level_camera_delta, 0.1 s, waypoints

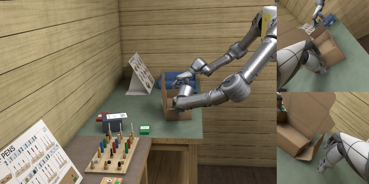R 249 627 2159, -21 98 -6, -96 -22 -15, 29, tips 15 19 122, 17 82 124, 7 47 80, -11 43 72. L 208 676 1852, -11 97 23, 13 24 -96, 0, tips 19 -42 119, 19 -64 122, 7 -49 67, -11 -47 60. Base. Camera 720, -1 27 96, 100 5 0

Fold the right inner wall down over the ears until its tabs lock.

R490501505499484501501t500500500i500500500m500500500r500500500 L501509498500501499501t501484494i504518490m499501501r500500500 B500499500
